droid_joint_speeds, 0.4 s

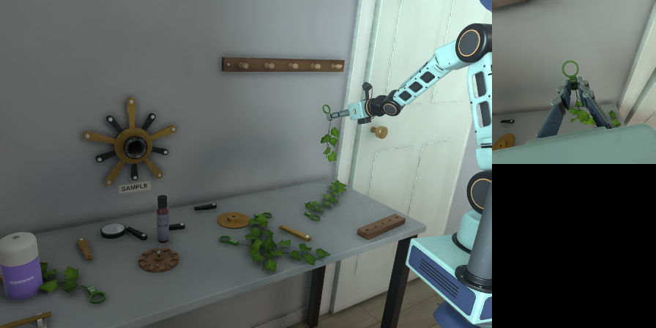R joints -1 19 -1 110 -44 -25 -150, 723 84 359, 89 29 -34, 34 -94 8, 16. Torso joints 393. Base. Camera -587 801 635, 91 -26 -32, -25 -97 5

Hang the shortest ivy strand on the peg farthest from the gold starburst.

[0.19, 0.17, -0.13, -0.16, 0.26, -0.77, -0.10, 0.91, 0.000, 0.000, 0.000, 0.000]
